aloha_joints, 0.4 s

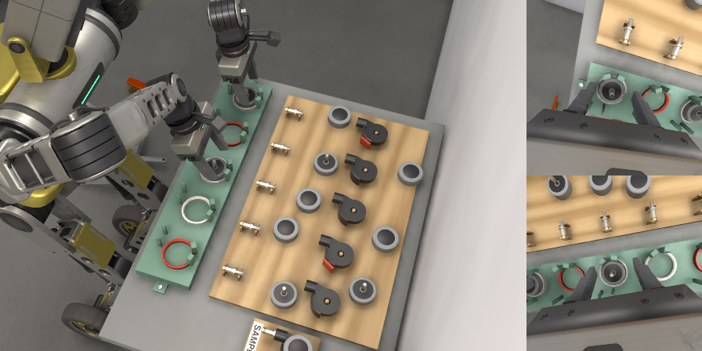R joints 132 4 -116 121 -86 59 -71, 351 19 87, 41 2 -91, 5 -100 0, 65. L joints 105 68 -97 136 87 -87 71, 346 232 77, 21 1 -98, 5 -100 0, 65. Torso joints 351. Base. Camera 670 -626 1174, -17 50 -85, 95 32 0
[1.829, 1.181, -1.693, 2.377, 1.524, -1.512, 1.246, 0.59, 2.309, 0.071, -2.025, 2.114, -1.505, 1.025, -1.238, 0.59, 0.351, 0.000, 0.000, 0.000]

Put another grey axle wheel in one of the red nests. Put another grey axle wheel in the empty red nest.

[1.864, 0.950, -1.687, 2.083, 1.638, -1.534, 1.178, 0.59, 2.244, 0.320, -2.077, 1.979, -1.359, 1.080, -1.679, 0.59, 0.350, 0.000, 0.000, 0.000]
